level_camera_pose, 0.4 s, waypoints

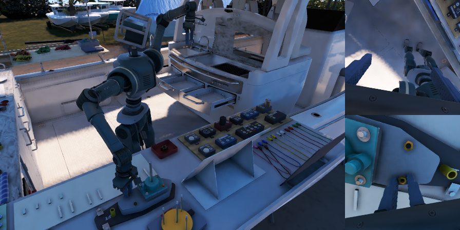R -201 803 683, 0 100 0, -48 0 -88, 19. L 115 330 1574, 0 100 0, -31 0 -95, 110. Base. Camera 865, 0 51 86, 100 0 0
R450701421500600500452500412019 L529582643500600500469500405110 B500500500

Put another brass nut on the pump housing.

R450701421500600500452500412008
